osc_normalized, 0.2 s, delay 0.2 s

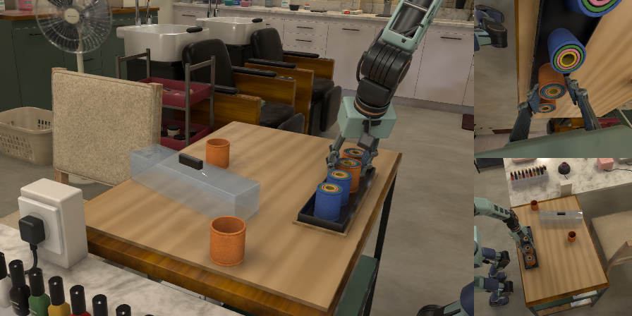R 402 -49 64, 22 -40 -89, 87 49 0, 56. Base. Camera 231 885 443, 40 -84 -37, -90 -44 4

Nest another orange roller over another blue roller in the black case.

[0.005, 0.000, 0.001, 0.000, 0.000, 0.000, 0.01, 0.000, 0.000, 0.000]
